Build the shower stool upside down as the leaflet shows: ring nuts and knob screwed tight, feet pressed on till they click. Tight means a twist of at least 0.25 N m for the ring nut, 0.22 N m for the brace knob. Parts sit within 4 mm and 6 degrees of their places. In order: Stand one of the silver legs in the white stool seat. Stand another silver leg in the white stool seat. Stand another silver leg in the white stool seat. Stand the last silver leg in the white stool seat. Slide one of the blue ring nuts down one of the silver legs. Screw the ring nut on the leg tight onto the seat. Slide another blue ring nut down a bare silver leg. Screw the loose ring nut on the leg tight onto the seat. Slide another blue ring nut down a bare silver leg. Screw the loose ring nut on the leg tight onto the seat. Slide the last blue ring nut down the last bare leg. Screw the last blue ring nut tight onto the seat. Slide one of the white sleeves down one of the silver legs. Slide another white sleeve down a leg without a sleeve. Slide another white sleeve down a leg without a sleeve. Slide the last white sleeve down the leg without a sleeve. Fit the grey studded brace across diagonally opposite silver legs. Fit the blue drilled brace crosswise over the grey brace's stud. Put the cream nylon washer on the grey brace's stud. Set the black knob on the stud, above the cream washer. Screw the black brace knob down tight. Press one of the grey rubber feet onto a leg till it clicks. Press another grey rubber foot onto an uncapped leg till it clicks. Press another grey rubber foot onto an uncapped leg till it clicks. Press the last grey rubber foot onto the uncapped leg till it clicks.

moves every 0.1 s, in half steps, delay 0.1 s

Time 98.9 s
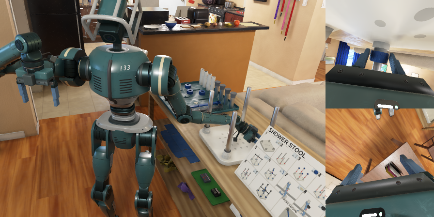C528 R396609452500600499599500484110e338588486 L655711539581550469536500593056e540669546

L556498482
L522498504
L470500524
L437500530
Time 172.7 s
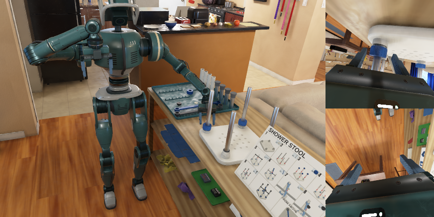C528 R430609527500600499593500536110e363588527 L580706586501561421600501502074e537650686

L543468554512464501500
L556470557504462503500e481476532
L564470559501460502500e462506526
L565474561500460500500e454524519
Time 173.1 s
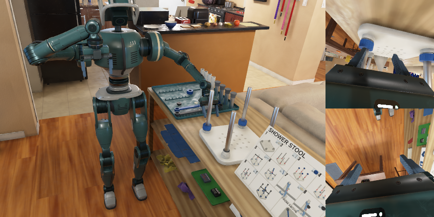C528 R430609527500600499593500536110e363588527 L592699600523567429595501531074e536639696

L564474559500458500500e454530512
L565474561500458500500e463524507
L563474562501458502500e473518505
L558476565501460502500
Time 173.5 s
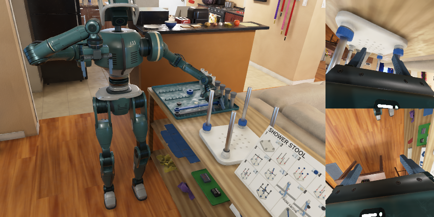C528 R430609527500600499593500536110e363588527 L603694611539567437584501554074e530643698

L554478567500460500500
L547480570500460500500
L542482573500458500500
L534484575502458499500
